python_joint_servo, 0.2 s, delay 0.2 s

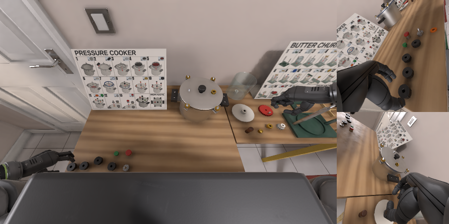R joints 76 111 -72 122 121 -63 -44, 335 -394 203, 0 0 -100, 65 76 0, 8, tips 15 25 91, 14 54 92, 5 36 62, -8 33 55, -18 33 50. L joints 84 141 -114 133 111 -46 -67, 174 408 53, 0 0 -100, -77 64 0, 45, tips 13 -11 104, 20 -68 105, 5 -68 105, -9 -33 55, -18 -33 50. Torso joints 730. Base. Head 0 58. Camera 119 0 536, 53 0 -85, 0 -100 0
right.servo_j([1.326, 1.936, -1.260, 2.127, 2.115, -1.096, -0.762])
right.gripper.move(0.008)
right.move_thumb(0.015, 0.025, 0.091)
right.move_index(0.014, 0.054, 0.092)
right.move_middle(0.005, 0.036, 0.062)
right.move_ring(-0.008, 0.033, 0.055)
right.move_little(-0.018, 0.033, 0.050)
left.servo_j([1.472, 2.463, -1.986, 2.314, 1.938, -0.805, -1.177])
left.gripper.move(0.045)
left.move_thumb(0.013, -0.011, 0.104)
left.move_index(0.020, -0.068, 0.105)
left.move_middle(0.005, -0.068, 0.105)
left.move_ring(-0.009, -0.033, 0.055)
left.move_little(-0.018, -0.033, 0.050)
torso.move(0.730)
base.move(0.000, 0.000, 0.000)
head.move(-0.001, 1.012)

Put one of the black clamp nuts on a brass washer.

right.move_ring(-0.009, 0.033, 0.054)
right.move_little(-0.018, 0.033, 0.049)
left.servo_j([1.472, 2.456, -1.988, 2.314, 1.934, -0.800, -1.171])
left.move_middle(0.005, -0.069, 0.105)
left.move_ring(-0.009, -0.034, 0.055)
left.move_little(-0.017, -0.033, 0.050)
